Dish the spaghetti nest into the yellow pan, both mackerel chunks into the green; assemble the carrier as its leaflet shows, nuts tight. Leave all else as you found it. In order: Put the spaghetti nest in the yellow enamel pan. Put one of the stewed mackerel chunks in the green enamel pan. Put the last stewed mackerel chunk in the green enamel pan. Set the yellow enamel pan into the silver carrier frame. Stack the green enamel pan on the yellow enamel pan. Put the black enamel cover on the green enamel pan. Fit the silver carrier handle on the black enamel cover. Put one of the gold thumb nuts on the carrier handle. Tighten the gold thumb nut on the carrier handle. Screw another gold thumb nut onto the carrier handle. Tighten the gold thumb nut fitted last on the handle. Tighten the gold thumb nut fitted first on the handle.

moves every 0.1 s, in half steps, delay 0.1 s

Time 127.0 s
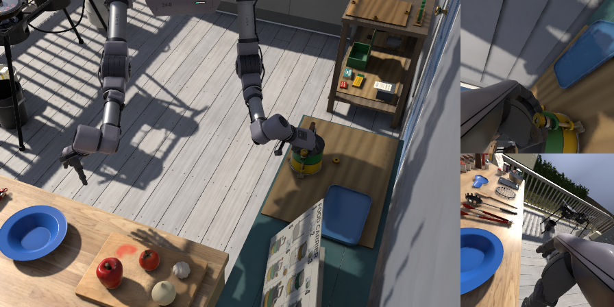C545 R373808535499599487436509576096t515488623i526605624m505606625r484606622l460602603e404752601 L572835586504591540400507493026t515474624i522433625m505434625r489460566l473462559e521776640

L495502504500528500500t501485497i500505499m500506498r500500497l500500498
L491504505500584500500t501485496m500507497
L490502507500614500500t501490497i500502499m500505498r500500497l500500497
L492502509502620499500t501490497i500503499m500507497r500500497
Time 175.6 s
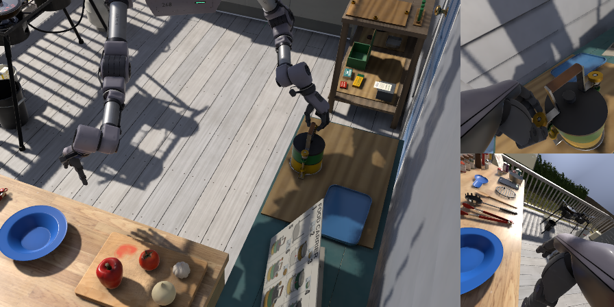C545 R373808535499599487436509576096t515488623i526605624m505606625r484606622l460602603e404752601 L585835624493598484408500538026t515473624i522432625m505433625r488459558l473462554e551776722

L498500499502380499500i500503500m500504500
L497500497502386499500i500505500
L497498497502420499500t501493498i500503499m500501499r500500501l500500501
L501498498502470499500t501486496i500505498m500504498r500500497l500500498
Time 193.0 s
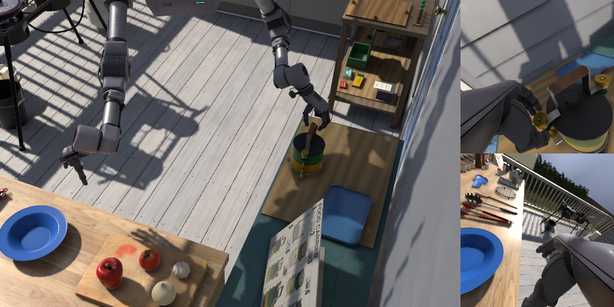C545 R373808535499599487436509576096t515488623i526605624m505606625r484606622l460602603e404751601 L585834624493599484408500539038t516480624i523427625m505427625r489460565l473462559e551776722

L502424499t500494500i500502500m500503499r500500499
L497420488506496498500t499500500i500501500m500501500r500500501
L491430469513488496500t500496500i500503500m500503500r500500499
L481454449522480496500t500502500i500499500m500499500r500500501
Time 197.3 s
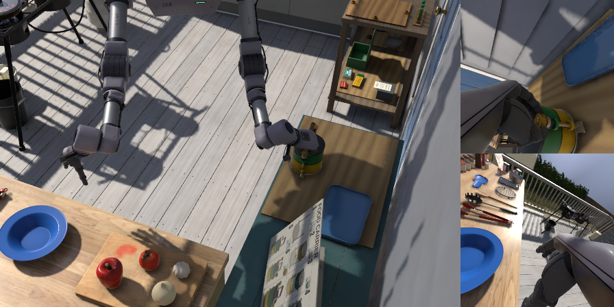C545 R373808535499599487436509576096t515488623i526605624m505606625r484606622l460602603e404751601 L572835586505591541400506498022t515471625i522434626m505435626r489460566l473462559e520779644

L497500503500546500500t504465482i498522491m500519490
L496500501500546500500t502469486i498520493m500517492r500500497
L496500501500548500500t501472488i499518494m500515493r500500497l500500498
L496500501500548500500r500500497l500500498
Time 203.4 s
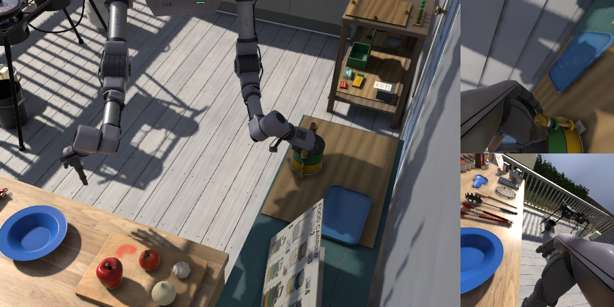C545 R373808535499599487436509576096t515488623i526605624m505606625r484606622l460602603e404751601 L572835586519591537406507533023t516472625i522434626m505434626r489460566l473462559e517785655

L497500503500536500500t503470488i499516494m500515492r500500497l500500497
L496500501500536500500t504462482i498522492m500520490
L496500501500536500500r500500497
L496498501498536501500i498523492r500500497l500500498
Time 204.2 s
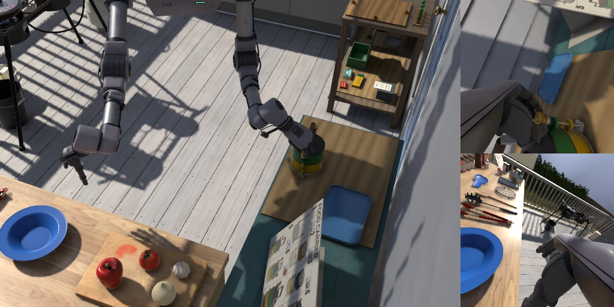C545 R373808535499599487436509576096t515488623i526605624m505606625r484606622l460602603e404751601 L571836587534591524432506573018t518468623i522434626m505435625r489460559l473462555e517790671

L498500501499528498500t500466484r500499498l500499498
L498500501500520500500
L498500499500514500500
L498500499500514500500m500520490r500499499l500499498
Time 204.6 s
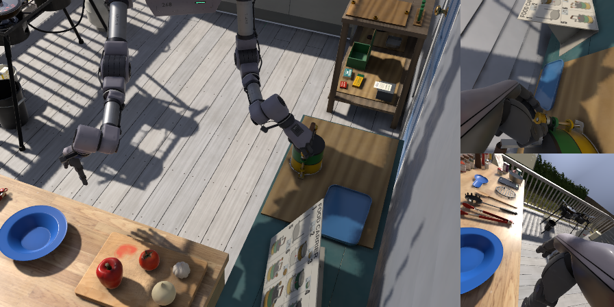C545 R373808535499599487436509576096t515488623i526605624m505606625r484606622l460602603e404751601 L571836587538591517446507584018t518468623i522434625m505435625r488459557l473461552e518791677

L498500501500514500500
L498500501500514500500
L498500501500512500500
L500500500500500500500
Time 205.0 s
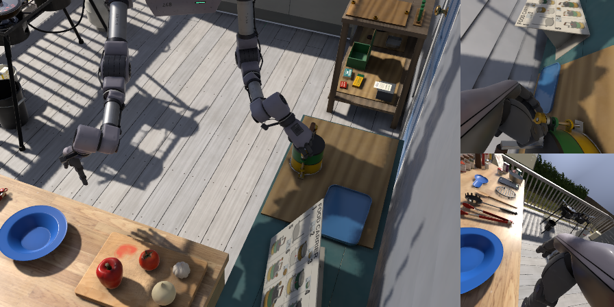C545 R373808535499599487436509576096t515488623i526605624m505606625r484606622l460602603e404751601 L571836587539591514453507588018t518468623i522434625m505435625r488458556l472460551e519791679

Lt499466484r500499499
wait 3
Lt500468486i498521492m500519491
Lt499484495i499510497m500510496
Lt500501500i500500501m500501500
Li500499500m500499500
hold
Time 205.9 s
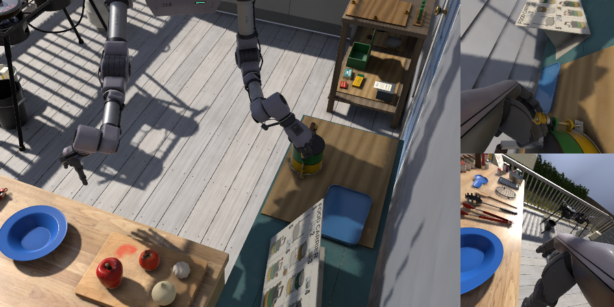C545 R373808535499599487436509576096t515488623i526605624m505606625r484606622l460602603e404751601 L571836587539591515451506587020t517469624i522433626m505435626r488457555l472460551e519791679

Lt500500499i500500499m500499499
Lt500501500i500499500m500499500
Lt499505500i500495500m500495500r500501501l500500501
Lt498509500i501492499m500493499r500501505l500501504
Lt498508500i500495499m500495499r500503506l501502506
Lt499504501i500499500m500498500r500502507l501502506
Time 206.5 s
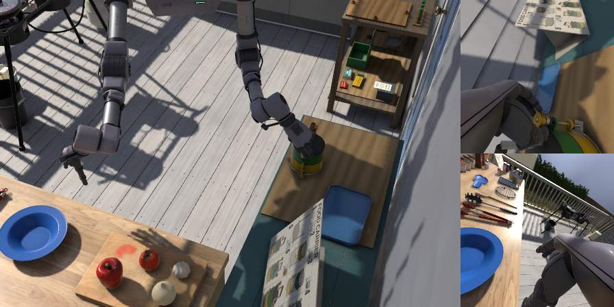C545 R373808535499599487436509576096t515488623i526605624m505606625r484606622l460602603e404751601 L571836587539591515452506587032t517475624i523428625m505428626r488458557l472461552e519791679

L498488501t499501501r500501505l500501504
L499468502498500501500t499501500i500500501m500499500r500500504l500500503
L495452510490504503500t500505500i500496500m500496500
L490446524481508507500t500508500i501492500m500492500
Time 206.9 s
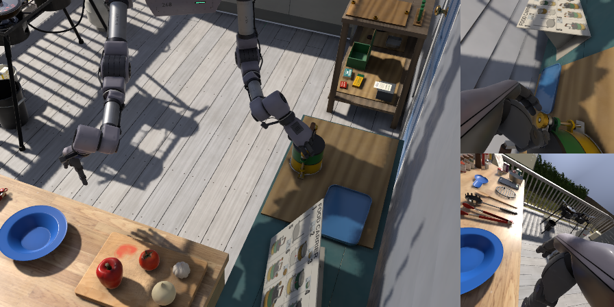C545 R373808535499599487436509576096t515488623i526605624m505606625r484606622l460602603e404751601 L571833587539591514452507587038t515480624i523426626m505426625r489460564l473462558e519791680

L486446537472510510500t500510500i501491500m500491500r500500501
L483446542468512511500
L482448545466512512500
L482446545464512512500
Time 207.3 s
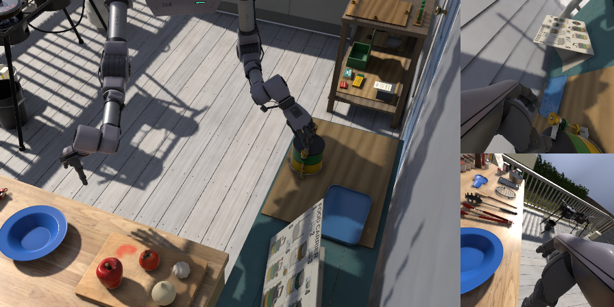C545 R373808535499599487436509576096t515488623i526605624m505606625r484606622l460602603e404751601 L568822593534594496457520588057t515489624i524417626m505417625r489460566l473462559e521792694

L483450542466512512500i500499500
L485458535472512510500
L489468526477508509500
L491478519483506507500
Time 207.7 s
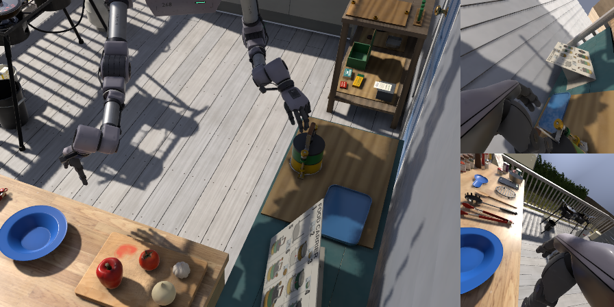C545 R373808535499599487436509576096t515488623i526605624m505606625r484606622l460602603e404751601 L564811600525592471462537585060t515491624i524416626m505416625r489460566l473462559e527787714

L495486510491504505500
L497494505496502501500
hold
L500502500
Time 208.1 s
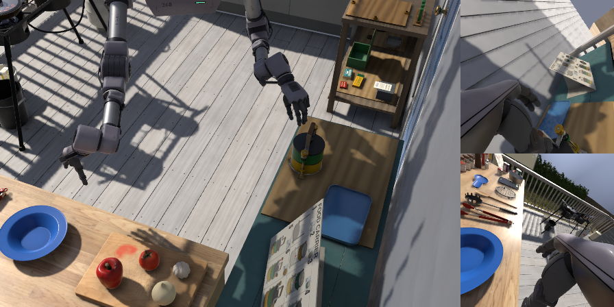C545 R373808535499599487436509576096t515488623i526605624m505606625r484606622l460602603e404751601 L562808603521590463463542583060t515491624i524416626m505416625r489460566l473462559e531784721

hold
hold
hold
hold
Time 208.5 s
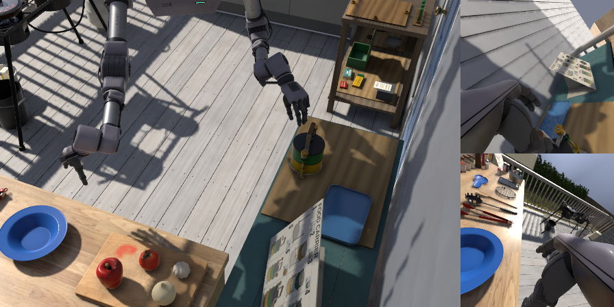C545 R373808535499599487436509576096t515488623i526605624m505606625r484606622l460602603e404751601 L562808603521590463463542583060t515491624i524416626m505416625r489460566l473462559e531784720

hold
hold
hold
hold
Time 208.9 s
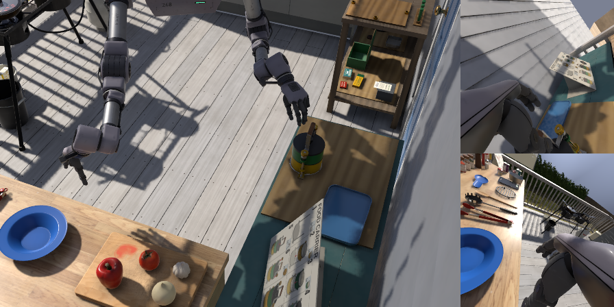C545 R373808535499599487436509576096t515488623i526605624m505606625r484606622l460602603e404751601 L563808603521590463463542583060t515491624i524416626m505416625r489460566l473462559e531784720

done
